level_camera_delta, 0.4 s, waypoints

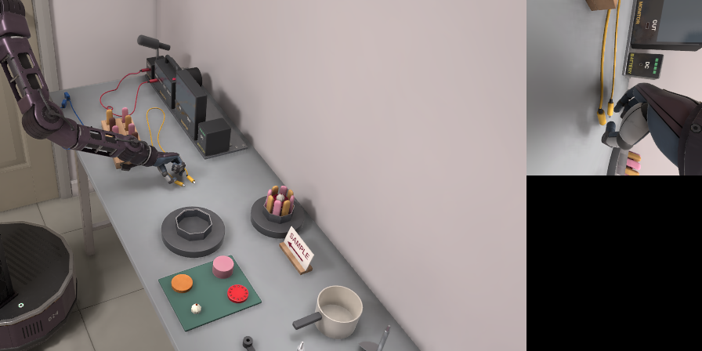R -118 1272 1452, 66 67 -35, 47 0 88, 10, tips 14 23 90, 15 55 91, 5 36 62, -8 34 54, -18 33 49. Base. Camera 1295, 7 64 76, 99 -11 0

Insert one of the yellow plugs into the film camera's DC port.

R500521502500500500494t500504501i500495501m500500501r500500501l500500501 B500500500
